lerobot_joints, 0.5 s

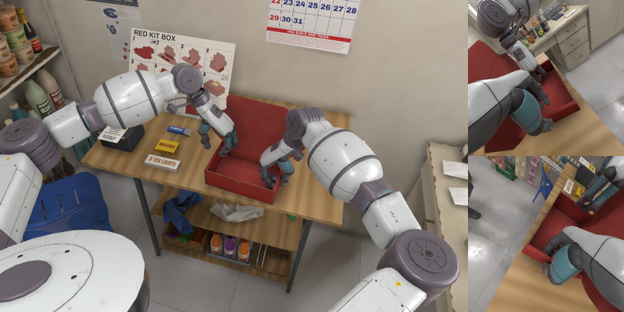R joints 124 43 -88 84 100 -79 -45, 807 -213 857, -3 -35 -94, 9 93 -35, 6, tips 24 56 147, 35 82 153, 6 83 151. L joints 123 28 -80 76 109 -76 -47, 830 15 921, 0 9 -100, 4 100 9, 33, tips 18 -28 153, 30 -81 154, 6 -81 154. Torso joints 298. Base. Camera 75 -253 1720, 67 18 -72, 28 -96 2
{"right_j1.pos": 124.0, "right_j2.pos": 42.7, "right_j3.pos": -88.1, "right_j4.pos": 84.0, "right_j5.pos": 100.4, "right_j6.pos": -78.8, "right_j7.pos": -44.5, "right_grip.pos": 5, "right_thumb_x.pos": 24.5, "right_thumb_y.pos": 55.7, "right_thumb_z.pos": 146.8, "right_index_x.pos": 35.4, "right_index_y.pos": 82.0, "right_index_z.pos": 153.1, "right_middle_x.pos": 6.2, "right_middle_y.pos": 83.0, "right_middle_z.pos": 151.0, "left_j1.pos": 122.9, "left_j2.pos": 28.2, "left_j3.pos": -80.1, "left_j4.pos": 75.8, "left_j5.pos": 108.6, "left_j6.pos": -75.6, "left_j7.pos": -46.6, "left_grip.pos": 27, "left_thumb_x.pos": 18.3, "left_thumb_y.pos": -28.2, "left_thumb_z.pos": 152.6, "left_index_x.pos": 29.7, "left_index_y.pos": -81.4, "left_index_z.pos": 154.2, "left_middle_x.pos": 6.1, "left_middle_y.pos": -80.8, "left_middle_z.pos": 154.4, "t1.pos": 298.1, "forward.pos": 0.0, "left.pos": 0.0, "turn_left.pos": 0.0}

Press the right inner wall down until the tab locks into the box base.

{"right_j1.pos": 123.8, "right_j2.pos": 41.8, "right_j3.pos": -89.0, "right_j4.pos": 83.2, "right_j5.pos": 99.5, "right_j6.pos": -79.3, "right_j7.pos": -44.2, "right_grip.pos": 0, "right_thumb_x.pos": 26.0, "right_thumb_y.pos": 94.0, "right_thumb_z.pos": 121.4, "right_index_x.pos": 33.5, "right_index_y.pos": 68.3, "right_index_z.pos": 149.6, "right_middle_x.pos": 6.7, "right_middle_y.pos": 69.6, "right_middle_z.pos": 146.0, "left_j1.pos": 122.8, "left_j2.pos": 28.0, "left_j3.pos": -79.7, "left_j4.pos": 75.1, "left_j5.pos": 109.0, "left_j6.pos": -76.0, "left_j7.pos": -47.1, "left_grip.pos": 20, "left_thumb_x.pos": 21.3, "left_thumb_y.pos": -33.2, "left_thumb_z.pos": 152.6, "left_index_x.pos": 29.7, "left_index_y.pos": -77.3, "left_index_z.pos": 154.2, "left_middle_x.pos": 6.1, "left_middle_y.pos": -75.8, "left_middle_z.pos": 154.4, "t1.pos": 297.6, "forward.pos": -0.1, "left.pos": -0.1, "turn_left.pos": 0.0}
